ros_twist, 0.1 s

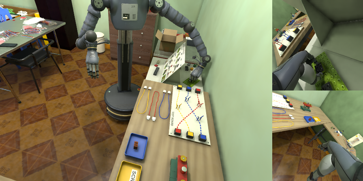R 497 -269 261, 0 0 -100, 100 0 0, 96, tips 15 -12 123, 21 106 124, 4 106 125, -13 107 122, -28 104 102. L 375 566 28, -5 5 -100, -54 84 7, 14, tips 15 -27 124, 16 -67 125, 7 -45 63, -10 -43 56, -22 -42 51. Base. Camera 1345 -195 845, -72 18 -67, 18 98 7

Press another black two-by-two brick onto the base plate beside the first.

right_twist: {linear: {x: 0.000, y: 0.000, z: 0.000}, angular: {x: 0.00, y: 0.00, z: 0.00}}
right_gripper: {position: 0.096}
right_thumb: {thumb_x: 0.000, thumb_y: 0.000, thumb_z: 0.000}
right_index: {index_x: 0.000, index_y: 0.000, index_z: 0.000}
right_middle: {middle_x: 0.000, middle_y: 0.000, middle_z: 0.000}
right_ring: {ring_x: 0.000, ring_y: 0.000, ring_z: 0.000}
right_little: {little_x: 0.000, little_y: 0.000, little_z: 0.000}
left_twist: {linear: {x: -0.001, y: -0.003, z: -0.023}, angular: {x: 0.00, y: 0.00, z: 0.00}}
left_gripper: {position: 0.000}
left_thumb: {thumb_x: 0.000, thumb_y: 0.000, thumb_z: 0.000}
left_index: {index_x: 0.000, index_y: 0.000, index_z: 0.000}
left_middle: {middle_x: 0.000, middle_y: 0.000, middle_z: 0.000}
left_ring: {ring_x: 0.000, ring_y: 0.000, ring_z: 0.000}
left_little: {little_x: 0.000, little_y: 0.000, little_z: 0.000}
cmd_vel: {linear: {x: 0.000, y: 0.000}, angular: {z: 0.00}}
